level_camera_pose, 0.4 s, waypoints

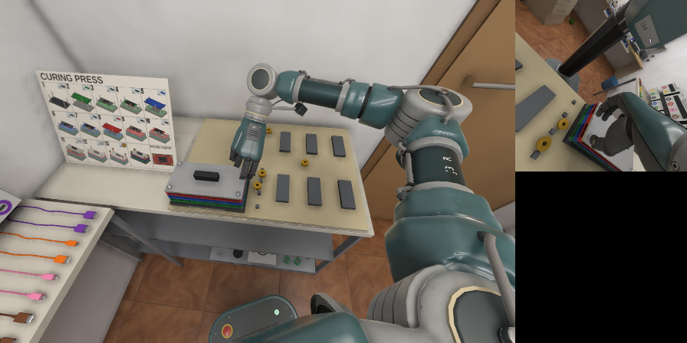R -31 445 346, -27 96 3, -10 1 -99, 36, tips 15 22 124, 24 73 125, 6 72 125, -10 40 66, -22 39 60. Base. Head -17 53. Camera 571, 0 80 59, 100 0 0
R492611336473596503490501401036t500500500i500500500m500500500r500500500l500500500 B500500500 E500500

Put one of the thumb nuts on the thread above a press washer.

R500625338472595484550500413036m500499500l500499500
